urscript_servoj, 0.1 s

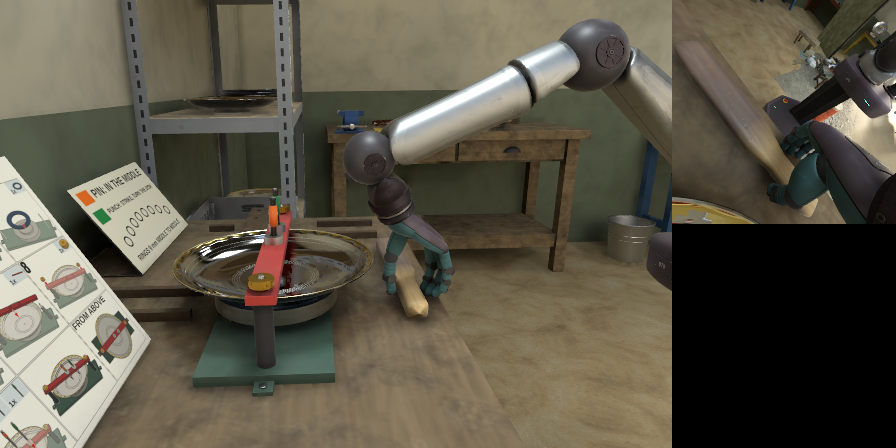R joints -1 56 4 57 -11 95 166, 599 -14 824, 13 4 -99, -94 -33 -14, 51, tips 15 14 124, 21 80 126, 4 80 125, -12 81 122, -28 83 109. Torso joints 570. Base. Camera 754 723 1147, -4 -96 -28, -100 5 -1
servoj([-0.0155, 0.9730, 0.0630, 1.0008, -0.1856, 1.6592, 2.9024])
rq_move(118)
set_thumb([0.015, 0.014, 0.124])
set_index([0.021, 0.080, 0.126])
set_middle([0.004, 0.080, 0.125])
set_ring([-0.012, 0.081, 0.122])
set_little([-0.028, 0.083, 0.109])
set_torso([0.570])
set_base([0.000, 0.000, 0.0000])

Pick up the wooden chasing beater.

servoj([-0.0145, 0.9781, 0.0624, 0.9991, -0.1850, 1.6545, 2.9024])
set_thumb([0.015, 0.013, 0.124])
set_index([0.021, 0.079, 0.125])
